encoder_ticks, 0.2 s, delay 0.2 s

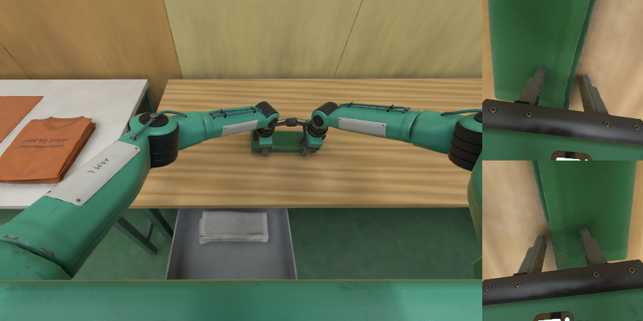R joints 79 36 -108 72 87 -52 -51, 714 -260 820, 18 10 -98, 98 0 18, 50. L joints 74 -6 -102 45 79 -61 -34, 715 -101 819, 18 -9 -98, -98 0 -18, 50. Torso joints 702. Base. Head 0 52. Camera 132 -2 1485, 61 0 -79, 0 -100 0
2947,2455,814,2867,3033,1460,1465,50,2886,1981,886,2562,2951,1356,1657,50,702,0,0,2048,2047,2640

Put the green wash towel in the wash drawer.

2948,2460,809,2880,2993,1492,1494,34,2889,1985,873,2576,2920,1380,1685,30,702,0,0,2048,2046,2640
